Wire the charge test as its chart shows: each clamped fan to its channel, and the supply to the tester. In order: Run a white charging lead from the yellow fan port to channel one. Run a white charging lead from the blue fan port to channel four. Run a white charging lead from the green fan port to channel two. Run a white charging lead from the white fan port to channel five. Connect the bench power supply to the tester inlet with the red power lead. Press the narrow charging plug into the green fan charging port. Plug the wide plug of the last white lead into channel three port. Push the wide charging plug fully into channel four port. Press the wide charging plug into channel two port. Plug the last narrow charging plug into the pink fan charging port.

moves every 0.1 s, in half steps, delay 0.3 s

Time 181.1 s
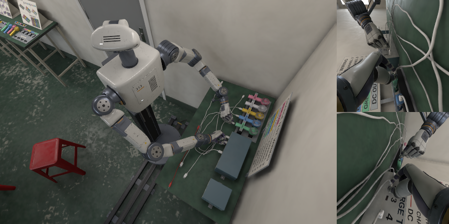C559 R567790357574558465545498589002t516534624i516559625m506545562r490543556l478541551e458719321 L585789394564560451554511584001t513464625i516441627m507456566r490458558l478459553e522722490

L501500496491490503500i502513496r499499499
L503500499
L505498497500498500500
L505500497
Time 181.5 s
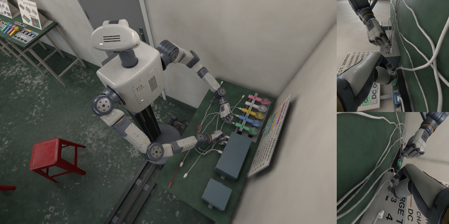C559 R567790357574558465545498589002t516534624i516559625m506545562r490543556l478541551e458719321 L585789393566559453545518587001t512464625i516441627m507455564r490458557l479459552e518725489

L505500497
L505500497t502486496i502514495m500499499r500500499
L506500495t503484495i503516494
L508500496503504499500t503482494i503518494
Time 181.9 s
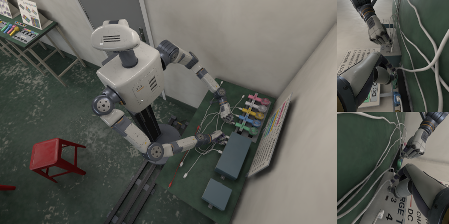C559 R567790357574558465545498589002t516534624i516559625m506545562r490543556l478541551e458719321 L585789393566559454543520588000t512464625i516442627m507455564r489457557l478458552e517726489

Lt502480493i503519493l500500499
L507500498503502499500t502478492i503521492
Lt503477491i504523491
L505500497
